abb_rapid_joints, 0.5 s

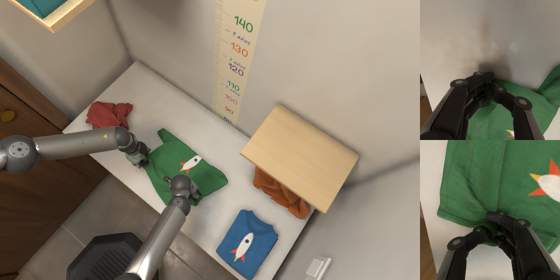R joints 34 -1 -18 41 -23 -69 26, 618 -119 31, 5 0 -100, 98 20 5, 0, tips 0 -4 142, 23 2 144, 0 13 148, -23 2 144. L joints 64 2 -119 30 -49 8 -52, 617 138 28, 5 -1 -100, 100 -1 5, 0, tips 0 4 142, 23 -1 144, 0 -14 148, -23 -2 144. Torso joints 935. Base. Camera 523 -301 1176, 28 21 -94, 62 -79 1
T_ROB_R: MoveAbsJ [33.8,-1.2,-18.1,40.8,-23.4,-69.0,26.3], vmax, fine, tool0;
T_ROB_R: g_MoveTo 0.0;
T_ROB_R: Set_thumb [0.0,-3.9,142.0];
T_ROB_R: Set_index [23.0,2.5,143.8];
T_ROB_R: Set_middle [0.0,12.6,147.8];
T_ROB_R: Set_ring [-23.0,1.5,144.0];
T_ROB_L: MoveAbsJ [64.0,2.2,-118.7,29.9,-49.3,8.1,-52.2], vmax, fine, tool0;
T_ROB_L: g_MoveTo 0.0;
T_ROB_L: Set_thumb [0.0,3.7,142.5];
T_ROB_L: Set_index [23.0,-1.4,144.0];
T_ROB_L: Set_middle [0.0,-13.5,148.3];
T_ROB_L: Set_ring [-23.0,-2.3,144.4];
Set_torso [935.3];
Set_base [0.0,0.0,0.0];

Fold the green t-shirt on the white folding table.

T_ROB_R: MoveAbsJ [33.9,-1.0,-18.0,40.6,-23.3,-68.7,26.2], vmax, fine, tool0;
T_ROB_R: g_MoveTo 10.9;
T_ROB_R: Set_thumb [0.0,-15.9,145.0];
T_ROB_R: Set_index [23.0,12.7,146.3];
T_ROB_R: Set_middle [0.0,12.4,145.9];
T_ROB_R: Set_ring [-23.0,12.5,146.5];
T_ROB_L: MoveAbsJ [64.5,4.1,-117.6,34.0,-49.4,5.6,-51.2], vmax, fine, tool0;
T_ROB_L: g_MoveTo 9.9;
T_ROB_L: Set_thumb [0.0,15.6,145.2];
T_ROB_L: Set_index [23.0,-12.5,146.6];
T_ROB_L: Set_middle [0.0,-12.0,145.8];
T_ROB_L: Set_ring [-23.0,-12.4,146.9];
Set_base [-0.1,0.0,0.0];
